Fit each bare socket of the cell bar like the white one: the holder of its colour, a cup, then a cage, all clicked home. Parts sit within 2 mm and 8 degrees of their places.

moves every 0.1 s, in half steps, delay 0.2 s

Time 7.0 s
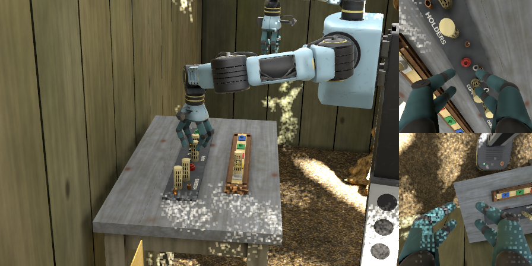C521 R566611769500600500469500405034t519475631i519525631m481525631r481475631e642561775 L496664660500600500416500554034t519525631i519475631m481475631r481525631e519589590

L502546498
L502546498
L502548498
L502546498
L502536498
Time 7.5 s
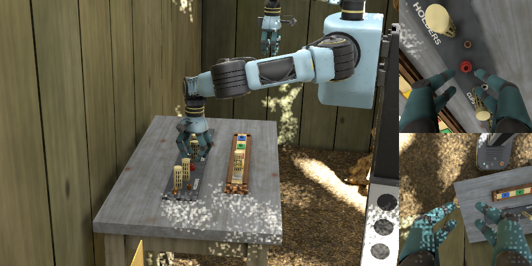C521 R566611769500600500469500405034t519475631i519525631m481525631r481475631e642561775 L496674660500600500416500554034t519525631i519475631m481475631r481525631e520594592

L502524498
L502514498
hold
hold
hold
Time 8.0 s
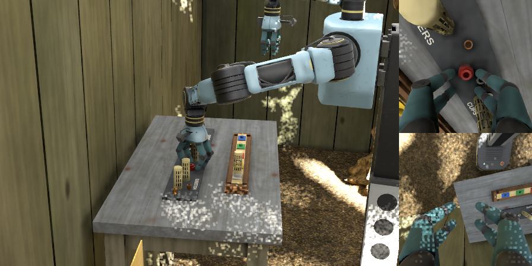C521 R566611769500600500469500405034t519475631i519525631m481525631r481475631e642561775 L496680660500600500416500554034t519525631i519475631m481475631r481525631e520597593

hold
Lt500489501i500512500m500512500r500488500
hold
Lt500489500i500512500m500512500r500488500
Lt500498498i500505498m500503498r500497498
L502504496t500496497i500509496m500504497r500496497
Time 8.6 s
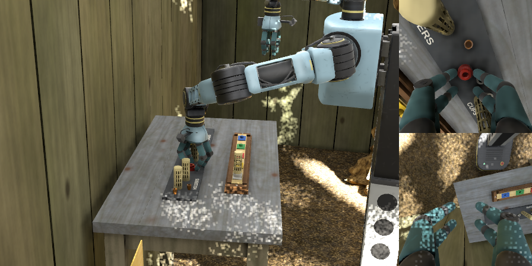C521 R566611769500600500469500405034t519475631i519525631m481525631r481475631e642561775 L496680660500600500416500554023t519519632i519480632m481483631r481517631e520597593

hold
Lt500491498i500512497m500506498r500494498
hold
hold
hold
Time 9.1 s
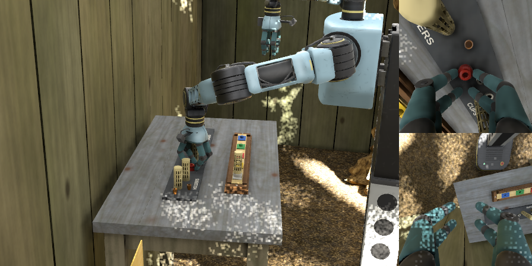C521 R566611769500600500469500405034t519475631i519525631m481525631r481475631e642561775 L496681660500600500416500554023t519519631i519480631m481489628r481511628e520597593

hold
L502484496
L502462496
L500426498
L504400500
L521390506502506500500
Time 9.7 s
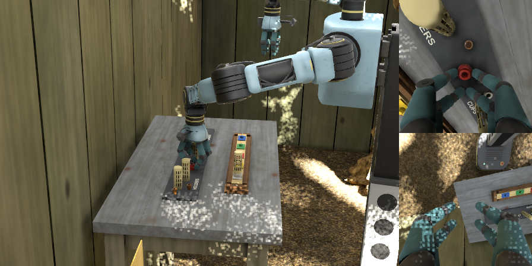C521 R566611769500600500469500405034t519475631i519525631m481525631r481475631e642561775 L496677660500600500416500554022t519518631i519480632m481492628r481509628e520594592

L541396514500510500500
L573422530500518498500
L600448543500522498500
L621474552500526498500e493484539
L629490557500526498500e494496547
